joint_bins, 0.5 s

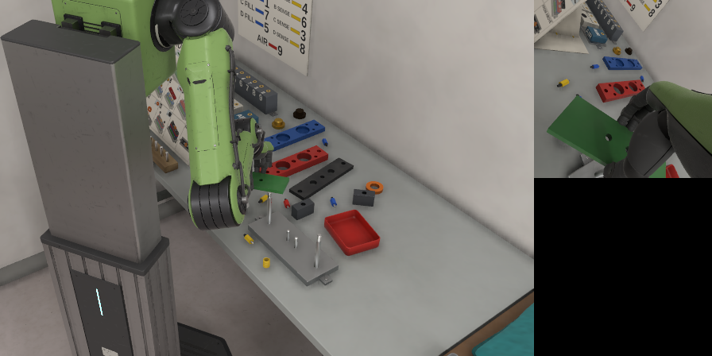R joints -49 22 140 -53 17, 230 -215 158, 2 -7 -100, 100 6 1, 52, tips 15 11 124, 23 78 125, 6 79 125, -10 43 55. Torso joints 870. Base. Camera -912 -688 1085, 75 29 -60, 38 -93 2

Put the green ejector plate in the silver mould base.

128 128 128 128 128 98 128 130 128 128 128 128 128 126 128 128 128 128 128 123 129 74
